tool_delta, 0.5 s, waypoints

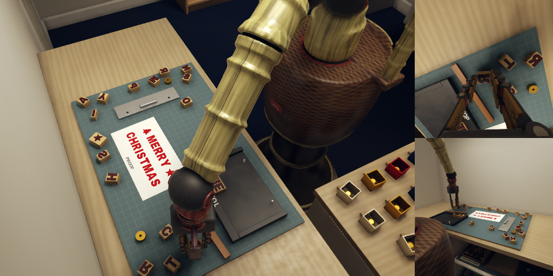R -28 829 296, 0 100 0, -99 0 -12, 33. Base. Camera 887, 0 80 60, 100 0 0

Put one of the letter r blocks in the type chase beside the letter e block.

R488492474501499464495 B500500500
